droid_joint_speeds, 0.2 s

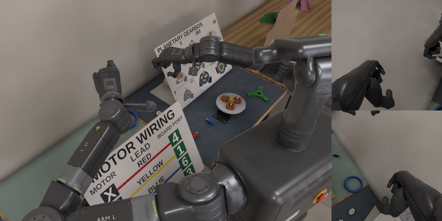R joints 75 32 -64 101 48 -58 26, 575 -26 243, 35 13 -93, 71 61 35, 15, tips 17 25 106, 17 66 107, 6 43 74, -10 40 66, -21 39 59. L joints 71 69 -61 131 21 -47 61, 519 207 343, 73 -14 -67, -62 28 -73, 29, tips 16 -16 107, 16 -77 107, 6 -43 74, -10 -40 66, -22 -39 59. Torso joints 295. Base. Camera -188 445 958, 59 -37 -72, -54 -84 0

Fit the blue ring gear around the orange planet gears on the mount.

[0.16, -0.70, -0.20, -0.96, 0.52, -0.04, -0.61, 0.84, -0.002, -0.005, 0.005, -0.004, 0.015, 0.005, 0.000, 0.000, 0.009, 0.001, -0.005, 0.005, -0.001, -0.005, 0.002, 0.00, 0.00, 0.00, 0.00, 0.00, 0.00, 0.00, 0.69, 0.000, 0.000, 0.000, 0.000, 0.000, 0.000, 0.000, 0.000, 0.000, 0.000, 0.000, 0.000, 0.000, 0.000, 0.000, 0.000, 0.000, 0.000, 0.00]
